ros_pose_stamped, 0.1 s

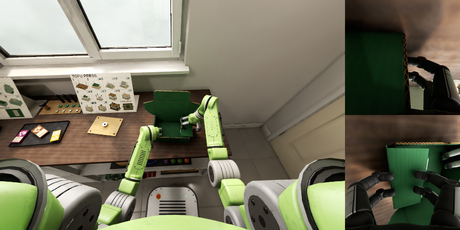R 494 -106 84, 3 32 -95, 2 95 32, 37, tips 18 -23 123, 18 30 131, -18 30 131, -18 -23 124. L 503 130 13, 51 3 -86, -1 100 3, 10, tips 19 11 127, 18 -15 127, -18 -16 128, -18 5 130. Base. Head 0 54. Camera 95 -2 767, 59 0 -81, 0 -100 0
right_pose: {position: {x: 0.4943, y: -0.1062, z: 0.0841}, orientation: {x: 0.014, y: 0.987, z: 0.162, w: 0.011}}
right_gripper: {position: 0.0368}
right_thumb: {thumb_x: 0.0185, thumb_y: -0.0232, thumb_z: 0.1232}
right_index: {index_x: 0.0184, index_y: 0.0296, index_z: 0.1310}
right_middle: {middle_x: -0.0184, middle_y: 0.0299, middle_z: 0.1307}
right_ring: {ring_x: -0.0184, ring_y: -0.0229, ring_z: 0.1237}
left_pose: {position: {x: 0.5032, y: 0.1299, z: 0.0128}, orientation: {x: 0.001, y: 0.964, z: 0.018, w: 0.267}}
left_gripper: {position: 0.0104}
left_thumb: {thumb_x: 0.0186, thumb_y: 0.0110, thumb_z: 0.1269}
left_index: {index_x: 0.0184, index_y: -0.0154, index_z: 0.1274}
left_middle: {middle_x: -0.0184, middle_y: -0.0162, middle_z: 0.1277}
left_ring: {ring_x: -0.0184, ring_y: 0.0048, ring_z: 0.1304}
base: {forward: 0.0000, left: 0.0000, turn_left: 0.000}
head: {pan: -0.001, tilt: 0.943}

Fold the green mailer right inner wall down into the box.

right_pose: {position: {x: 0.4929, y: -0.0940, z: 0.0536}, orientation: {x: 0.014, y: 0.994, z: 0.108, w: 0.001}}
right_gripper: {position: 0.0440}
right_thumb: {thumb_x: 0.0185, thumb_y: -0.0309, thumb_z: 0.1318}
right_index: {index_x: 0.0184, index_y: 0.0297, index_z: 0.1303}
right_middle: {middle_x: -0.0184, middle_y: 0.0301, middle_z: 0.1306}
right_ring: {ring_x: -0.0184, ring_y: -0.0315, ring_z: 0.1327}
left_pose: {position: {x: 0.5017, y: 0.1310, z: -0.0021}, orientation: {x: -0.001, y: 0.961, z: 0.026, w: 0.277}}
left_gripper: {position: 0.0066}
left_thumb: {thumb_x: 0.0186, thumb_y: 0.0111, thumb_z: 0.1269}
left_index: {index_x: 0.0184, index_y: -0.0118, index_z: 0.1254}
left_middle: {middle_x: -0.0184, middle_y: -0.0108, middle_z: 0.1257}
left_ring: {ring_x: -0.0184, ring_y: -0.0075, ring_z: 0.1231}
base: {forward: 0.0000, left: 0.0001, turn_left: 0.001}
